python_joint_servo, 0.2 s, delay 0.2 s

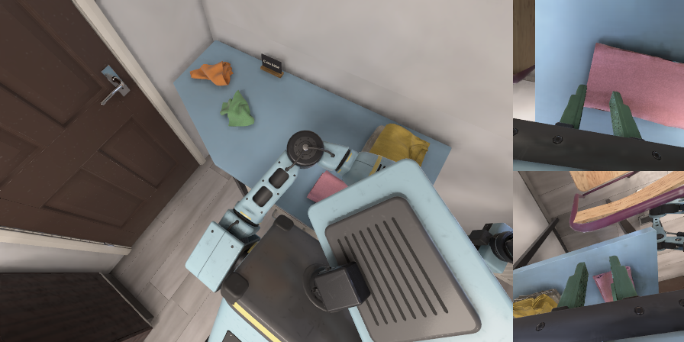R joints 140 62 -85 115 112 -96 -28, 444 -268 993, 0 18 -98, -100 9 1, 31. L joints 138 -2 -99 88 106 -82 87, 443 -89 894, 1 1 -100, 0 100 1, 32. Torso joints 324. Base. Camera 109 86 1746, 25 30 -92, 58 -81 -10
right.servo_j([2.438, 1.081, -1.483, 2.005, 1.952, -1.676, -0.497])
right.gripper.move(0.031)
left.servo_j([2.412, -0.035, -1.731, 1.533, 1.846, -1.431, 1.525])
left.gripper.move(0.032)
torso.move(0.324)
base.move(0.000, 0.000, 0.000)

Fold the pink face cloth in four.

right.servo_j([2.437, 1.080, -1.484, 2.005, 1.951, -1.676, -0.496])
left.servo_j([2.378, -0.116, -1.805, 1.464, 1.830, -1.445, 1.522])
